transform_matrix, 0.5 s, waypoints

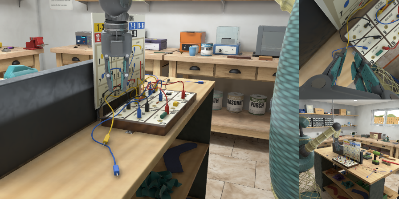R 613 86 1035, 9 -10 -99, -70 -71 1, 24. Base. Camera 51 684 1219, 57 -77 -27, -80 -60 2
matrix: 0.704 -0.705 0.087 0.613 -0.698 -0.710 -0.096 0.086 0.130 0.007 -0.992 1.035; gripper: 0.024
base: 0.000 0.000 0.000

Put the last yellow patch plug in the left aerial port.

matrix: 0.522 -0.851 0.057 0.595 -0.845 -0.525 -0.102 0.143 0.117 0.005 -0.993 0.968
